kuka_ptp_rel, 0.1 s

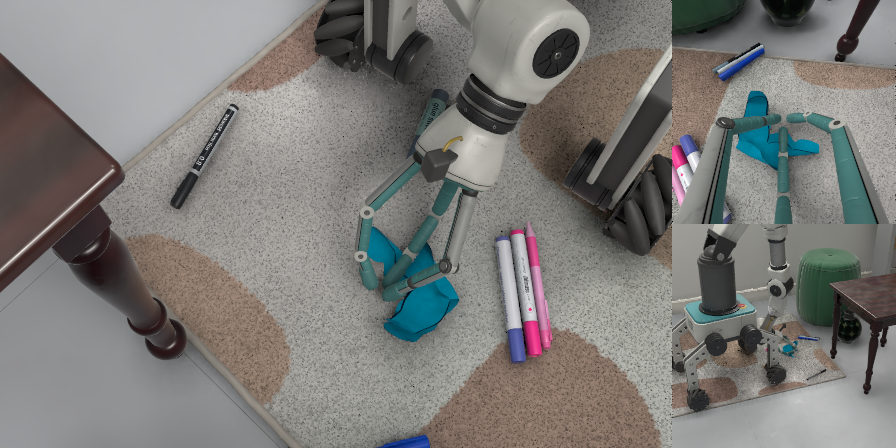R joints 42 1 -126 34 -31 -60 -91, 425 11 32, 71 -1 -70, -36 -86 -35, 12, tips 0 -12 199, 10 5 200, -13 6 200. Torso joints 32. Base. Camera 662 149 916, -27 -23 -93, -60 80 -2

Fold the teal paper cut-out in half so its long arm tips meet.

PTP_REL {A1 1.13, A2 1.86, A3 1.31, A4 4.77, A5 1.50, A6 -0.39, A7 -3.06}
GRIP(21.5)
